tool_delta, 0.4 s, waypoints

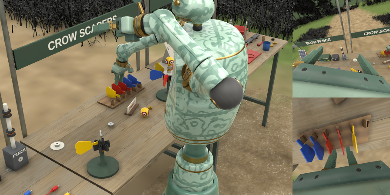R -160 1112 2076, -18 98 13, -60 0 -80, 30. L -123 485 1252, -83 32 46, 56 42 71, 110. Base. Camera 1221, 0 51 86, 100 0 0

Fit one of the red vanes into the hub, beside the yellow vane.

R504503554499499499500 L500500500 B500500500
